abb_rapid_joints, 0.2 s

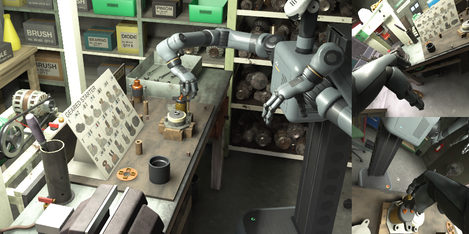R joints 62 64 -46 103 127 -95 -77, 482 -152 966, -3 4 -100, -66 75 5, 19, tips 16 29 123, 25 64 125, 6 65 125, -13 40 66. L joints -40 66 101 139 114 -107 23, 249 423 1175, 0 1 -100, -100 0 0, 96, tips 17 13 122, 29 -106 123, 6 -107 125, -18 -107 121. Torso joints 589. Base. Camera 677 1583 1848, -7 -87 -49, -100 8 -1
T_ROB_R: MoveAbsJ [61.6,64.3,-46.0,102.5,126.9,-94.7,-77.1], vmax, fine, tool0;
T_ROB_R: g_MoveTo 18.9;
T_ROB_R: Set_thumb [16.4,29.1,123.5];
T_ROB_R: Set_index [25.1,64.2,124.6];
T_ROB_R: Set_middle [5.6,64.8,124.8];
T_ROB_R: Set_ring [-13.1,40.2,66.3];
T_ROB_L: MoveAbsJ [-39.5,65.6,100.6,139.3,113.7,-106.7,23.1], vmax, fine, tool0;
T_ROB_L: g_MoveTo 96.0;
T_ROB_L: Set_thumb [16.9,12.7,122.0];
T_ROB_L: Set_index [29.1,-106.0,123.5];
T_ROB_L: Set_middle [5.6,-106.9,124.6];
T_ROB_L: Set_ring [-18.0,-107.0,121.0];
Set_torso [588.8];
Set_base [0.0,0.0,0.0];

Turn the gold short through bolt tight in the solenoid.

T_ROB_R: MoveAbsJ [61.7,64.2,-46.2,102.5,126.7,-95.0,-77.1], vmax, fine, tool0;
T_ROB_R: g_MoveTo 18.6;
T_ROB_R: Set_thumb [16.6,29.9,123.8];
T_ROB_R: Set_index [24.7,64.3,124.6];
T_ROB_R: Set_middle [5.6,65.1,124.8];
T_ROB_R: Set_ring [-13.3,40.4,66.1];
T_ROB_L: MoveAbsJ [-39.5,65.6,100.6,139.2,113.7,-106.7,23.1], vmax, fine, tool0;
Set_base [0.1,0.0,0.0];
